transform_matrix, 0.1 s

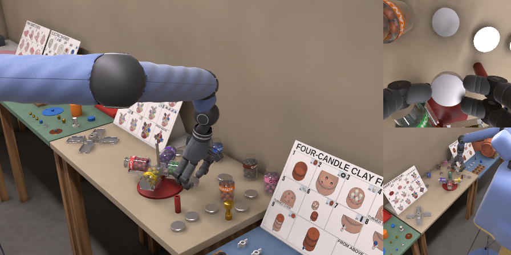R 742 -440 94, -7 26 -96, -97 -26 0, 35, tips 0 -30 159, 15 28 160, -15 28 160. Base. Camera -6 -1582 899, 50 76 -41, 82 -57 -5
matrix: 0.253 -0.965 -0.066 0.742 -0.930 -0.262 0.257 -0.440 -0.265 -0.004 -0.964 0.094; gripper: 0.035; thumb: 0.000 -0.030 0.159; index: 0.015 0.028 0.160; middle: -0.015 0.028 0.160
base: 0.000 0.000 0.000

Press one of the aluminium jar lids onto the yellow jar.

matrix: 0.135 -0.989 -0.055 0.728 -0.913 -0.145 0.382 -0.437 -0.386 -0.002 -0.922 0.108; gripper: 0.021; thumb: 0.000 -0.024 0.156; index: 0.015 0.023 0.158; middle: -0.015 0.023 0.158
